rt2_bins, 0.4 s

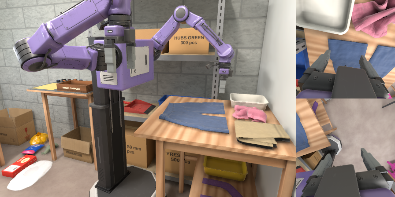R 311 -412 314, 0 0 -100, 0 -100 0, 94. L 522 261 116, -1 -4 -100, 17 -98 4, 94. Base. Camera 701 -942 393, -47 84 -28, 88 48 -1

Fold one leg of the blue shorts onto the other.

0 128 128 128 128 128 128 0 123 152 121 131 128 132 0 128 128 128
